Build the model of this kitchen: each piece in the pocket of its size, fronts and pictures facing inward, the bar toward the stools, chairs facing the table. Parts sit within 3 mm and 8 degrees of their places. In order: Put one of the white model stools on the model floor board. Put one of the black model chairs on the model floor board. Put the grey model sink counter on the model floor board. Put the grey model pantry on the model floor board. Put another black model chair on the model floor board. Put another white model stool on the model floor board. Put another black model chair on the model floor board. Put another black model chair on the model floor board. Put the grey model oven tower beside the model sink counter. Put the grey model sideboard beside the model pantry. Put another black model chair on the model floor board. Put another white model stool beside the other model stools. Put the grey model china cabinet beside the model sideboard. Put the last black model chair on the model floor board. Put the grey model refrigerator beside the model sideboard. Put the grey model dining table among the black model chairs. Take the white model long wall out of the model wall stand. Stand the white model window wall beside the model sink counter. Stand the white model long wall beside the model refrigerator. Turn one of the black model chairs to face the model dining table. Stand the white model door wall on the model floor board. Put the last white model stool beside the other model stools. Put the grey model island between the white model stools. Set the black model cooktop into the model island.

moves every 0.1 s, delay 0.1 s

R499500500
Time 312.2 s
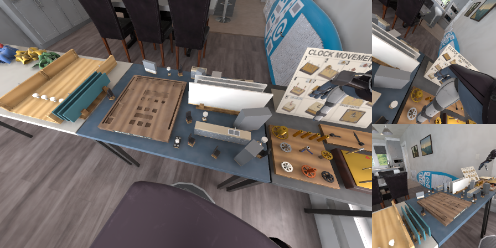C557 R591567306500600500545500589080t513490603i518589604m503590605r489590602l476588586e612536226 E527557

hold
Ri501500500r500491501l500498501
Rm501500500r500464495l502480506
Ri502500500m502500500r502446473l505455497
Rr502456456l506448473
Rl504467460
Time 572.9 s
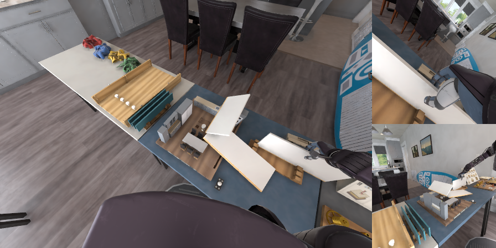C558 R633633292502600504557496582026t512519605i520558605m506559606r492534551l482533546e615552215 E510558

Rr500500502
Rl500500502
Rr500500502
Rr500500502l500500501
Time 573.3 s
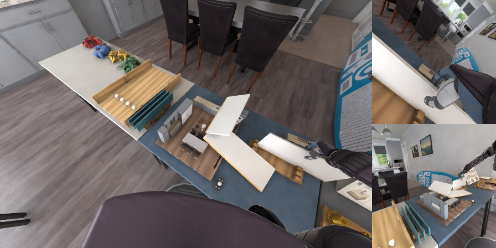C558 R632633292502600504557496582026t512520605i520559605m506559606r492534553l482533549e615552215 E510558

hold
Rr500500502
R499499500
R499496500
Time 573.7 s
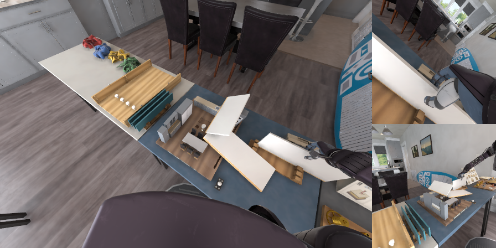C558 R632633292502600504557496582026t512520605i520559605m506559606r492534555l482533550e615552215 E510558

R499491500
R498485500500499500500
R498481501500496500500
R497482504500490500500
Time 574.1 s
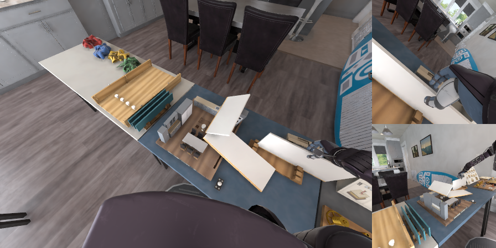C558 R632628292502600504556495583026t512520605i520559605m506559606r492534556l482533550e615551214 E510558

R496486507501484499500
R494489512502480499500
R493489517503479499500
R493489523503480499500
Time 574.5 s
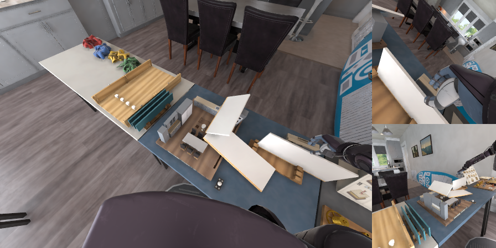C558 R631623296502600506534494594026t512520605i520559605m506559606r492534556l482533550e615550212 E510558

R492489528504480499500
R491491531505480499500
R489492534506480499500
R486492536507480499500
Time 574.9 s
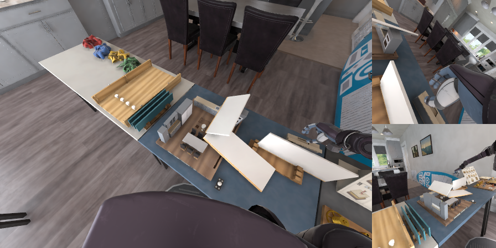C558 R628618308500599513506487599026t512520605i520559605m506559606r492534556l482533550e616551218 E510558

R483493536508481500500
R479494535508481501500
R475496532509481501500e499508528
R471498527509482502500
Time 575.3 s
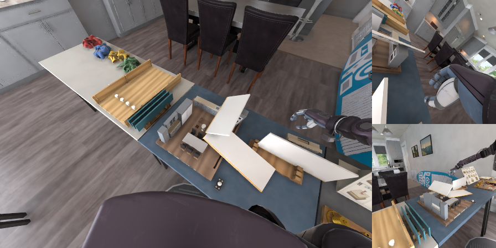C558 R620616324494597523478476595026t512520605i520559605m506559606r492534556l482533550e616555230 E510558

R467498523510482502500
R463501518510482503500
R460502515510482505500e495522515
R458503511510483506500e493529510
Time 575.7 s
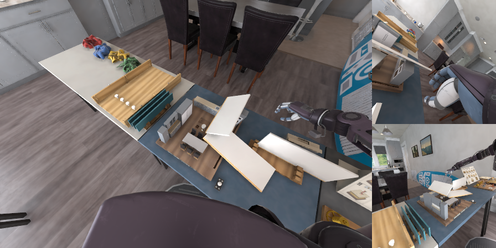C558 R606616333483593534456462581026t512520605i520559605m506559606r492534556l482533550e615560239 E510558

R458505508510483506500e491531509
R458507505510483507500e489532510
R459508505510484508500e486535511
R464509505509484509500e483535515
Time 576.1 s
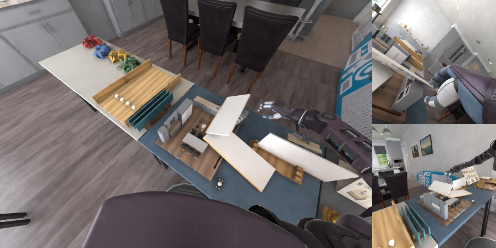C558 R588618337465584540442446561026t512520605i520559605m506559606r492534556l482533550e611572244 E510558

R469510506509484509500e479534521
R477510506507487509500e477530521
R484509506505490507500e478524521
R490506504504493505500e484516517
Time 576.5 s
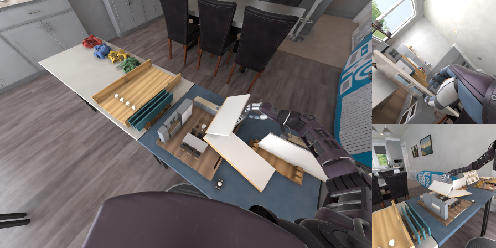C558 R576622339446574540439432542026t512520605i520559605m506559606r492534556l482533550e603587251 E510558

R493503502502495503500e489509511
R496501501
hold
hold
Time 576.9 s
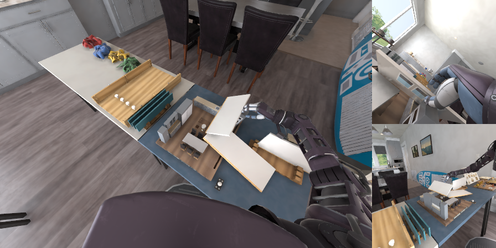C558 R573623340441570539440429536026t512520605i520559605m506559606r492534556l482533550e598591256 E510558

hold
R498500500
R497502501
R494503503
R491504504
R489505505
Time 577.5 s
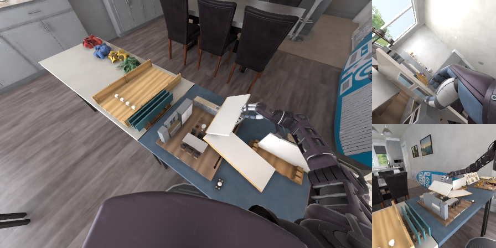C558 R572624341441571539440429536026t512520605i520559605m506559606r492534556l482533550e597592257 E510558

R489506506
R489506506501501500500
R491505505
R493504503
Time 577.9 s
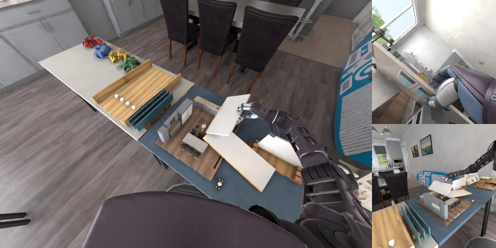C558 R568627344441570539440429536026t512520605i520559605m506559606r492534556l482533550e595594259 E510558

R496502502
hold
R498500500
hold
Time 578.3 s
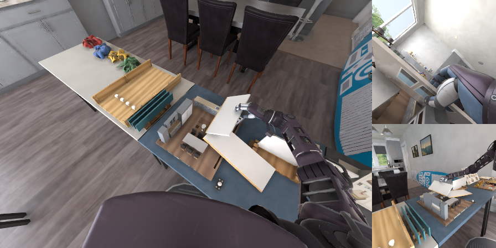C558 R566628345441570540440429536026t512520605i520559605m506559606r492534556l482533550e593595260 E510558

hold
R499499499t500505500i500496500m500494499
hold
Rt500505500i500495500m500494500
Rt500504500i500495500m500495500
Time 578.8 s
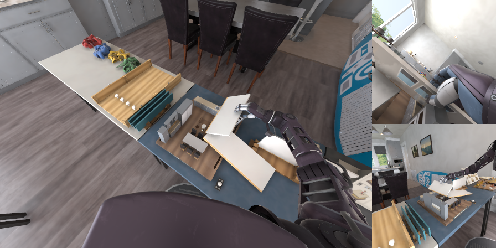C558 R566628345441570540440429537018t513524605i520555605m506554605r492534556l482533550e593595260 E510558

Rt500504500i500495500m500495500
Rt500504500i500495500m500495500
Rt500505500i500495500
Rt500503499i500498499m500498499
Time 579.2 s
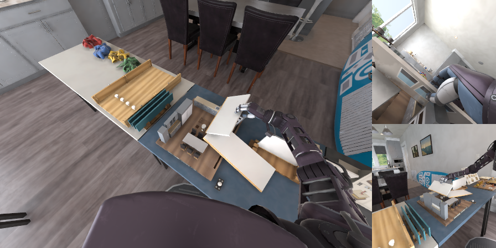C558 R566628345441570540440429537008t513528605i520550605m506548605r492534556l482533550e593595260 E510558

Rt502516494i498493497m499492496r500500498l501500499
Rt504528486i497487494m499486492l501500498
Rt505533481i497484493m498483490r500500497
Rt505534480i497484492m498483490l500500498
Rm496483490r500500498l500500498
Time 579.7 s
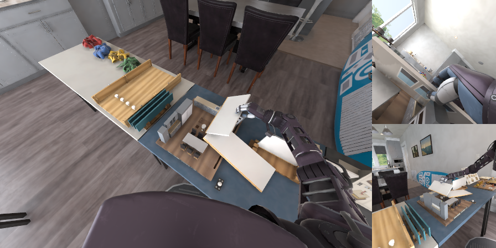C558 R566628345441570540440429536002t514531604i520546604m508547604r492533554l482533548e593595260 E510558

Rt503531482i495486494m497484491r500500498
Rt502528485i494490495m499487493r500500498l501500498
Rt502525489i494492497m499490495r500500498
Rt501519492i495493497m498492496r500500498l500500498
